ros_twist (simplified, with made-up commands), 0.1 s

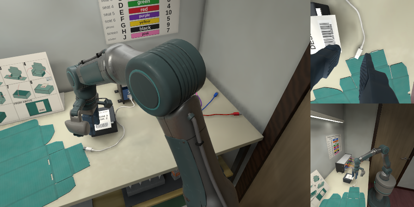R 467 313 126, -2 12 -99, -95 30 6, 38. Base. Camera -94 175 724, 73 -15 -67, -22 -97 -2

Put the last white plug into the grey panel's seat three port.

twist: {linear: {x: -0.061, y: 0.075, z: -0.110}, angular: {x: -0.02, y: 0.03, z: 0.42}}
gripper: {position: 0.038}
cmd_vel: {linear: {x: 0.000, y: 0.000}, angular: {z: 0.00}}
